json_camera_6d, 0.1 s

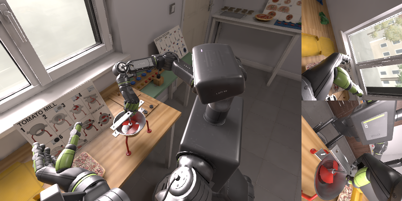R -112 64 835, -28 90 33, 79 41 -45, 10, tips 17 31 124, 16 66 125, 6 45 63, -10 43 56, -22 42 51. L -224 89 396, -29 -73 62, 89 -45 -11, 96, tips 15 12 123, 21 -106 124, 4 -106 125, -13 -107 122, -28 -104 102. Base. Camera 841, -3 -71 -70
{"right": {"position": [-0.112, 0.064, 0.835], "rotation": [0.541, -0.133, 0.830, 0.793, 0.409, -0.451], "gripper": 0.010, "thumb": [0.017, 0.031, 0.124], "index": [0.016, 0.066, 0.125], "middle": [0.006, 0.045, 0.063], "ring": [-0.010, 0.043, 0.056], "little": [-0.022, 0.042, 0.051]}, "left": {"position": [-0.224, 0.089, 0.396], "rotation": [-0.360, -0.513, -0.779, 0.885, -0.451, -0.112], "gripper": 0.096, "thumb": [0.015, 0.012, 0.123], "index": [0.021, -0.106, 0.124], "middle": [0.004, -0.106, 0.125], "ring": [-0.013, -0.107, 0.122], "little": [-0.028, -0.104, 0.102]}, "base": [0.000, 0.000, 0.000]}

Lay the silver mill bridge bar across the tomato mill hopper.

{"right": {"position": [-0.112, 0.066, 0.838], "rotation": [0.538, -0.128, 0.833, 0.795, 0.407, -0.450], "gripper": 0.000, "thumb": [0.019, 0.050, 0.117], "index": [0.019, 0.046, 0.118], "middle": [0.006, 0.045, 0.063], "ring": [-0.010, 0.043, 0.056], "little": [-0.021, 0.041, 0.052]}, "left": {"position": [-0.223, 0.089, 0.396], "rotation": [-0.359, -0.514, -0.779, 0.886, -0.450, -0.111], "gripper": 0.096, "thumb": [0.015, 0.012, 0.123], "index": [0.021, -0.106, 0.124], "middle": [0.004, -0.106, 0.125], "ring": [-0.013, -0.107, 0.122], "little": [-0.028, -0.104, 0.102]}, "base": [0.000, 0.000, 0.000]}
